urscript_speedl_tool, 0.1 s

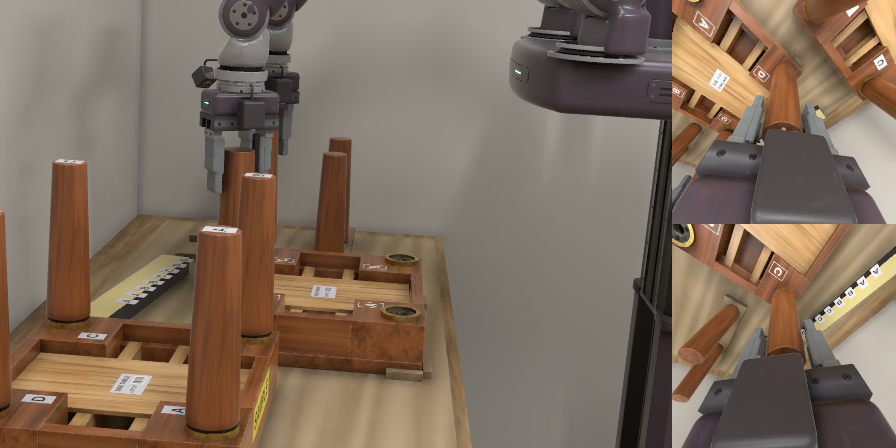R -97 293 1779, 0 100 0, -76 0 -65, 56. L -115 292 1486, 1 100 0, -87 1 -49, 56. Base. Camera 1391, 1 22 97, 100 -6 0

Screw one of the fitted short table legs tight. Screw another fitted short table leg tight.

speedl(in_tool([-0.001, 0.000, 0.000, 0.02, 0.06, -2.05]), a=5) # right
rq_move(104) # right
speedl(in_tool([-0.001, -0.003, 0.003, -0.05, 0.04, -2.09]), a=5) # left
rq_move(104) # left
set_base([0.000, 0.000, 0.00])
